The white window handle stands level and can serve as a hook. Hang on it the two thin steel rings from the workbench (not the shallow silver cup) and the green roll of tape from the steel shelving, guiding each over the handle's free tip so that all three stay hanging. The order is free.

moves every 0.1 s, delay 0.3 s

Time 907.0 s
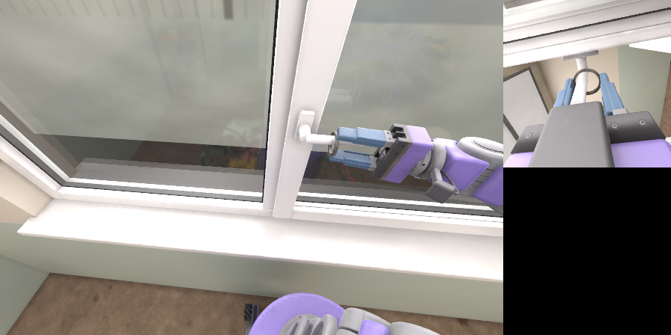C548 R539561324404500526500600501041e597549251 E505548

hold
hold
R497499498
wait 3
R498499499500500500521
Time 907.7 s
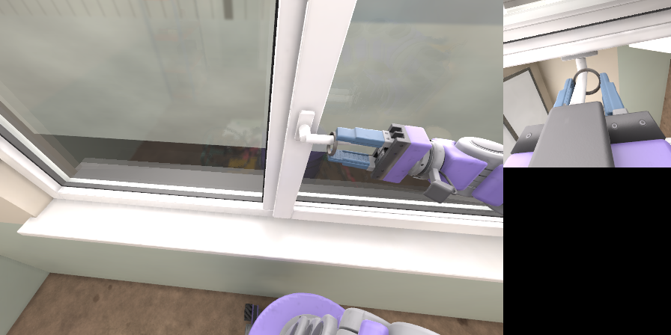C548 R539561324404500526500600500041e597549250 E505548

R498499499
hold
hold
hold
hold
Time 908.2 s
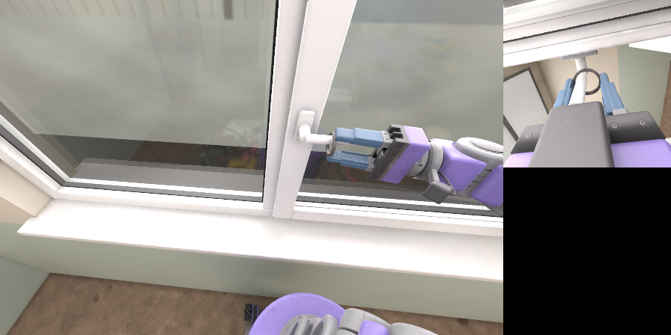C548 R538561324404500526500600500041e597549251 E505548

hold
hold
R502499496
R509499488
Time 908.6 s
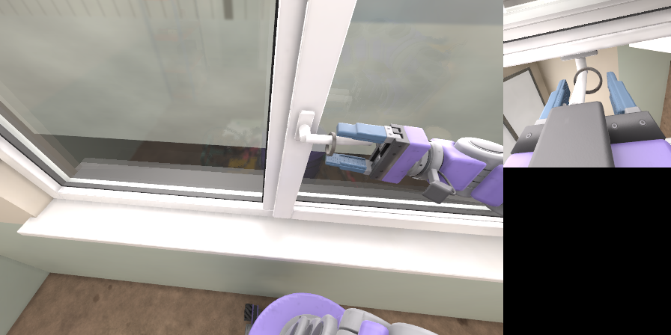C548 R538561324404500526500600500062e597549251 E505548

R513499477
R510499464
R500498460500500500500
R481496468500501500500
